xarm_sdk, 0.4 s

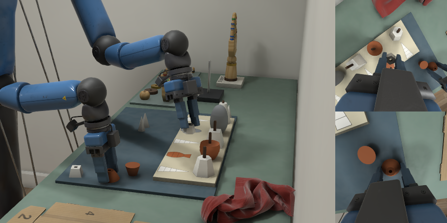R 374 -281 786, 17 -1 -99, -9 -100 0, 51. L 565 -140 894, 26 -27 -93, -71 -70 0, 26. Base. Camera 789 -1463 1382, -20 93 -32, 98 22 1
right.set_servo_cartesian([373.7, -281.5, 785.7, -179.8, -9.9, -5.2])
right.set_gripper_position(461)
left.set_servo_cartesian([565.5, -140.1, 894.0, 179.8, -21.9, -45.3])
left.set_gripper_position(236)
base.move(0.0, 0.0, 0.0)

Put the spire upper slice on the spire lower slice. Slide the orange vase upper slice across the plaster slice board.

right.set_servo_cartesian([373.9, -307.8, 785.8, -180.2, -10.0, -5.2])
right.set_gripper_position(459)
left.set_servo_cartesian([612.7, -205.7, 895.2, 180.1, -22.0, -58.1])
left.set_gripper_position(185)
base.move(-0.1, 0.0, 0.0)
